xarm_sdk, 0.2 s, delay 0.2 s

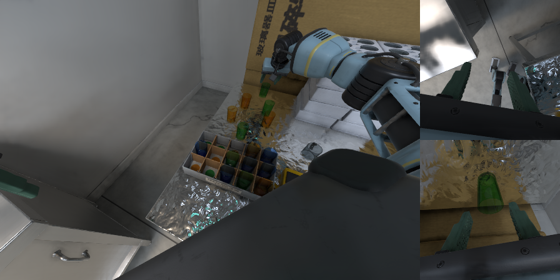R 681 -592 103, 36 -26 -90, 60 80 1, 57. L 419 257 221, -1 1 -100, 2 -100 -1, 57. Base. Head -26 52. Camera 204 -33 475, 56 -27 -79, -43 -90 0
right.set_servo_cartesian([681.1, -592.1, 103.4, 179.2, 26.4, 142.9])
right.set_gripper_position(444)
left.set_servo_cartesian([419.4, 257.3, 221.3, -179.3, 0.5, 1.4])
left.set_gripper_position(440)
base.move(0.0, 0.0, 0.0)
head.move(-25.7, 51.8)

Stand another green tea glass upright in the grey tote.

right.set_servo_cartesian([687.7, -595.9, 86.0, 179.2, 26.2, 142.2])
left.set_servo_cartesian([419.4, 257.0, 221.3, -179.3, 0.5, 1.4])
